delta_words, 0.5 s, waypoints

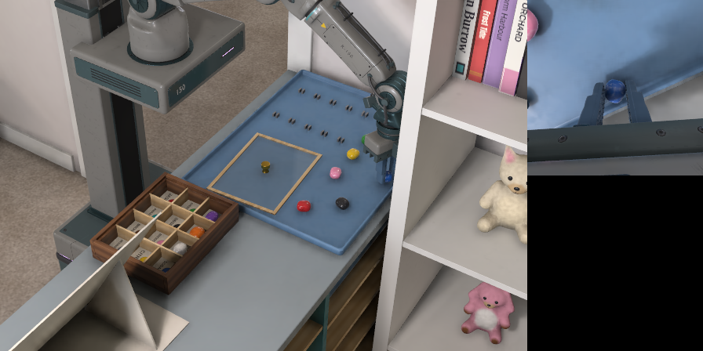R 271 1264 1469, 1 100 0, 84 -1 54, 24. Base. Camera 1291, 0 65 76, 100 0 0

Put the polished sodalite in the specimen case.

R left 57 up 59 near 33 cw 8 close 4 B500500500
